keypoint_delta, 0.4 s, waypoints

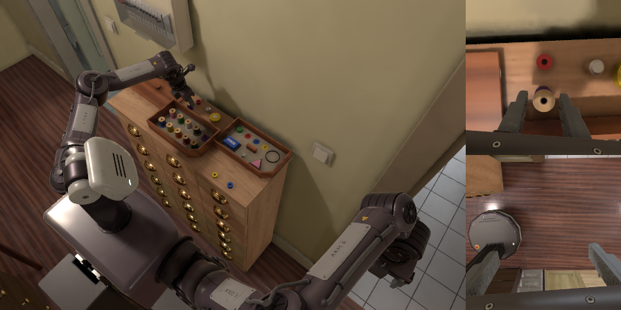R 316 808 212, 0 100 0, 80 0 -59, 110. L -220 1038 1001, 19 97 17, 66 0 -75, 38. Base. Camera 1087, -2 83 56, 100 2 0

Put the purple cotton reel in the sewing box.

R500500500500500501500500501 L500518500501500500501500500 B500500500
